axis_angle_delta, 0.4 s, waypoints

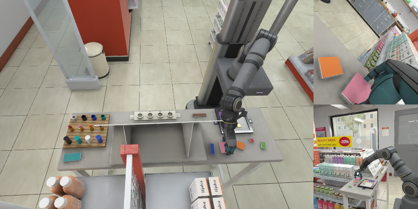R 566 -229 872, 0 -1 -100, 100 1 0, 34, tips 13 7 105, 12 70 105, 5 37 62. Base. Camera 879 -552 1631, -59 2 -81, 3 100 1

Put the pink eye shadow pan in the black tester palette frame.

position: -1.2 1.0 2.9; rotation: -0.07 1.00 0.00 0.1; gripper: 1.9; thumb: 0.0 0.4 0.0; index: 0.1 -0.5 0.0; middle: 0.0 0.0 -0.4
base: 0.0 0.0 0.0
